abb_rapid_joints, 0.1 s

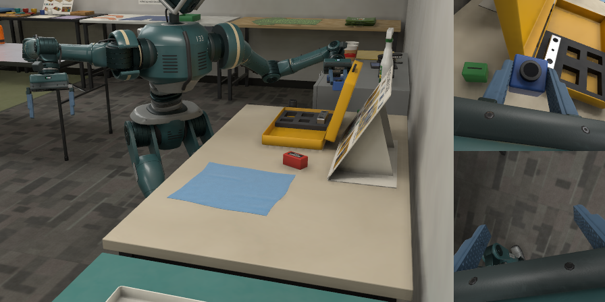R joints 85 126 -73 128 -86 78 20, 259 -514 158, 37 -9 -93, -28 -96 -1, 110. L joints -36 51 73 85 114 -93 114, 284 595 139, 73 -49 -47, -56 -83 0, 43. Torso joints 306. Base. Camera 1891 -746 598, -83 43 -35, 46 89 -1
T_ROB_R: MoveAbsJ [85.5,125.5,-72.8,127.7,-86.4,77.8,19.7], vmax, fine, tool0;
T_ROB_R: g_MoveTo 110.0;
T_ROB_L: MoveAbsJ [-35.9,51.1,73.2,84.8,114.2,-92.6,114.2], vmax, fine, tool0;
T_ROB_L: g_MoveTo 43.1;
Set_torso [305.9];
Set_base [0.0,0.0,0.0];

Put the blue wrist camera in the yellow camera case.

T_ROB_R: MoveAbsJ [85.5,125.5,-72.8,127.6,-86.3,77.8,19.7], vmax, fine, tool0;
T_ROB_L: MoveAbsJ [-40.0,46.9,72.6,98.1,112.9,-91.6,118.5], vmax, fine, tool0;
T_ROB_L: g_MoveTo 33.6;
Set_base [0.0,0.1,0.0];
